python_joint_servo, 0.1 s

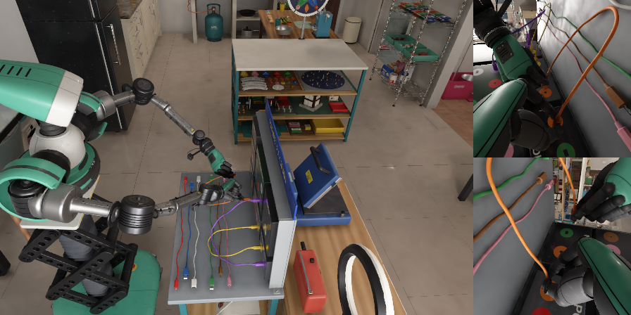R joints 88 12 -116 69 9 -15 27, 657 71 845, 79 -4 -61, 5 100 1, 0, tips 15 38 124, 16 56 125, 7 44 67, -10 41 60, -22 40 54. L joints 93 56 -117 90 -17 7 37, 618 206 865, 77 1 -64, -2 100 0, 2, tips 15 -34 124, 16 -58 126, 7 -45 65, -10 -43 57, -21 -41 52. Torso joints 263. Base. Camera 568 -888 1840, 5 78 -62, 100 -5 2
right.servo_j([1.543, 0.209, -2.026, 1.200, 0.161, -0.258, 0.477])
right.gripper.move(0.000)
right.move_thumb(0.015, 0.038, 0.124)
right.move_index(0.016, 0.056, 0.125)
right.move_middle(0.007, 0.044, 0.067)
right.move_ring(-0.010, 0.041, 0.060)
right.move_little(-0.022, 0.040, 0.054)
left.servo_j([1.627, 0.979, -2.034, 1.577, -0.288, 0.129, 0.643])
left.gripper.move(0.002)
left.move_thumb(0.015, -0.034, 0.124)
left.move_index(0.016, -0.058, 0.126)
left.move_middle(0.007, -0.045, 0.065)
left.move_ring(-0.010, -0.043, 0.057)
left.move_little(-0.021, -0.041, 0.052)
torso.move(0.263)
base.move(0.000, 0.000, 0.000)

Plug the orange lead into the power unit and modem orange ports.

right.servo_j([1.549, 0.216, -2.037, 1.167, 0.151, -0.155, 0.458])
right.move_thumb(0.016, 0.041, 0.123)
right.move_index(0.017, 0.053, 0.124)
right.move_ring(-0.010, 0.042, 0.060)
right.move_little(-0.021, 0.040, 0.054)
left.gripper.move(0.000)
left.move_thumb(0.016, -0.043, 0.122)
left.move_index(0.017, -0.050, 0.123)
